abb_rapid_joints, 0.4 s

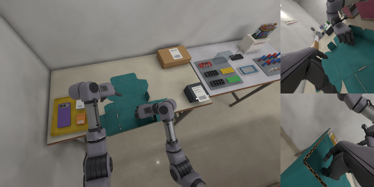R joints 34 -13 85 39 -96 -86, 605 -24 841, 36 25 -90, -14 97 21, 8, tips 15 31 124, 22 64 126, 5 44 74, -11 40 66, -27 38 59. L joints 64 -3 53 38 -94 -71, 713 126 946, 20 -6 -98, -16 98 -9, 71, tips 15 12 123, 26 -105 125, 5 -43 74, -11 -40 66, -27 -37 60. Torso joints 355. Base. Camera 342 78 1634, 45 -16 -88, -24 -97 5
T_ROB_R: MoveAbsJ [34.4,-12.8,84.8,38.9,-95.6,-85.8], vmax, fine, tool0;
T_ROB_R: g_MoveTo 8.3;
T_ROB_R: Set_thumb [15.2,30.5,123.8];
T_ROB_R: Set_index [22.0,64.2,126.0];
T_ROB_R: Set_middle [5.0,43.5,74.4];
T_ROB_R: Set_ring [-11.3,40.1,66.2];
T_ROB_R: Set_little [-27.1,37.9,59.4];
T_ROB_L: MoveAbsJ [63.9,-3.0,52.6,37.6,-94.3,-71.0], vmax, fine, tool0;
T_ROB_L: g_MoveTo 71.3;
T_ROB_L: Set_thumb [15.1,12.3,123.0];
T_ROB_L: Set_index [25.8,-104.6,124.7];
T_ROB_L: Set_middle [5.0,-43.4,74.4];
T_ROB_L: Set_ring [-11.3,-40.1,66.4];
T_ROB_L: Set_little [-27.0,-37.5,59.7];
Set_torso [355.4];
Set_base [0.0,0.0,0.0];

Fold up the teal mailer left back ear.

T_ROB_R: MoveAbsJ [33.8,-12.1,83.5,39.6,-94.8,-86.5], vmax, fine, tool0;
T_ROB_R: g_MoveTo 34.2;
T_ROB_R: Set_thumb [17.1,5.3,126.3];
T_ROB_R: Set_index [22.1,64.4,126.0];
T_ROB_R: Set_middle [5.0,43.5,74.6];
T_ROB_R: Set_ring [-11.3,40.1,66.3];
T_ROB_R: Set_little [-27.2,37.3,59.2];
T_ROB_L: MoveAbsJ [57.7,0.2,56.1,39.3,-88.9,-61.8], vmax, fine, tool0;
T_ROB_L: g_MoveTo 54.4;
T_ROB_L: Set_thumb [15.2,-0.5,124.8];
T_ROB_L: Set_index [24.5,-92.4,125.6];
T_ROB_L: Set_middle [5.0,-43.4,74.7];
T_ROB_L: Set_ring [-11.3,-40.4,66.3];
T_ROB_L: Set_little [-26.9,-37.5,59.3];
Set_torso [354.5];
